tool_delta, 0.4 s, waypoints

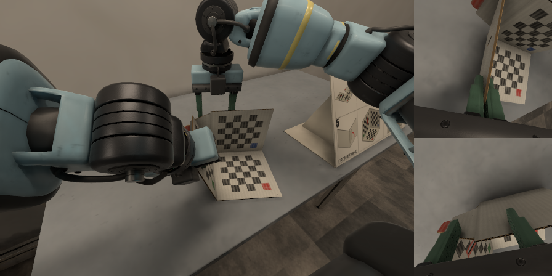R 22 243 382, 1 100 1, 100 -1 5, 69. L -16 270 235, 25 81 52, 94 -33 6, 2. Base. Camera 377, 0 65 76, 100 0 0

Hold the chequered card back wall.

R501477529501499500541 L498498507502499501498 B500500500
